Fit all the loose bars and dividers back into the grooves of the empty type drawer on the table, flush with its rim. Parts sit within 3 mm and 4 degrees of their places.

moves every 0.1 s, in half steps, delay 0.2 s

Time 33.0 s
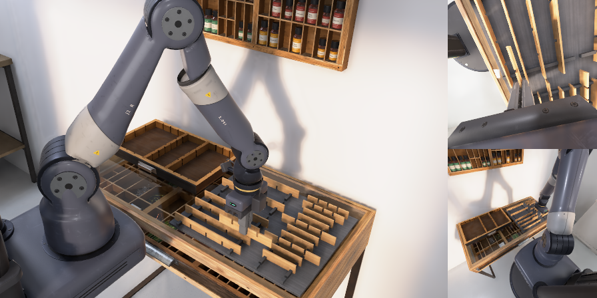C531 R517683456501600499561500579003e478550445

R434500588
R436500589
R436500589
R436500587
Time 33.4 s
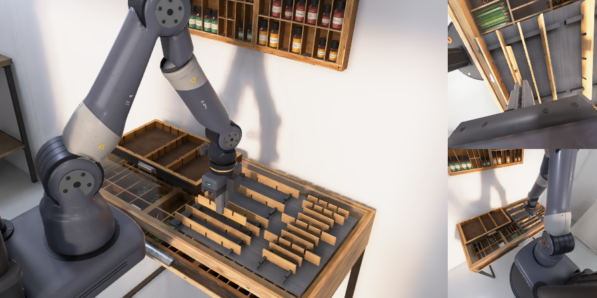C531 R502683475501600499561500580003e471548456

R436500589
R436498587
R436498589
R436500587
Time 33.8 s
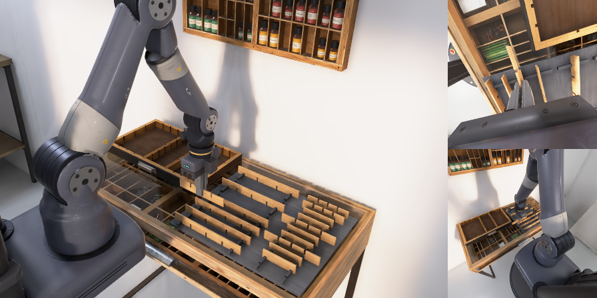C531 R488683495501600500561500579003e462549468

R436500589
R438500588
R438500588
R436500587
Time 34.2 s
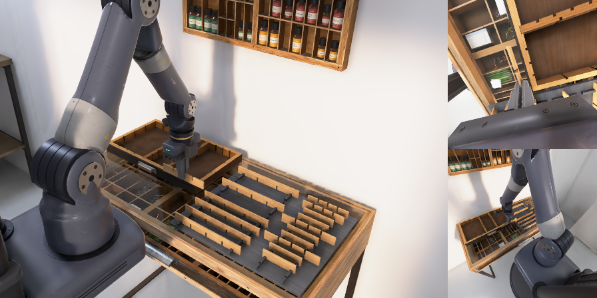C531 R474683514500600500561500580003e453551478

R436500587
R436498589
R436498587
R437500585
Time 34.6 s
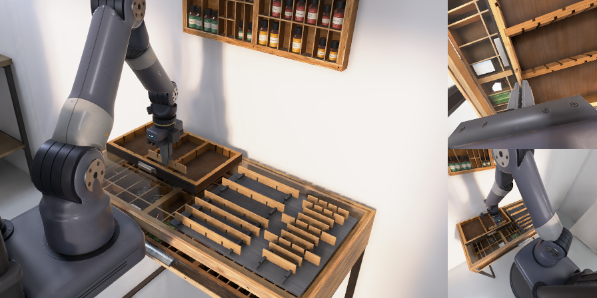C531 R459683534500600500561500580003e445556487

R437500585
R442500580
R450502569
R457504559
